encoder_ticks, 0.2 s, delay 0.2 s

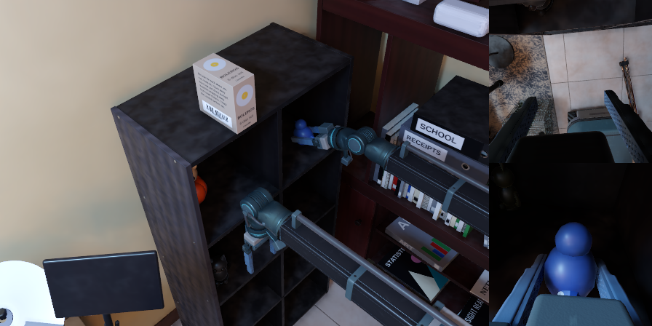R joints 2 113 154 5 -25 -6, 936 -187 988, 91 1 -42, 1 -100 0, 55. L joints 0 133 180 0 -90 0, 763 170 850, -1 -1 -100, 0 -100 1, 80. Torso joints 600. Camera 191 676 1964, 56 -46 -69, -68 -73 -7
2068,113,154,2110,1767,1983,55,2050,133,180,2053,1021,2046,80,600

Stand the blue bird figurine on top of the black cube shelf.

2068,102,143,2110,1769,1982,48,2059,131,178,2055,1026,2045,80,600
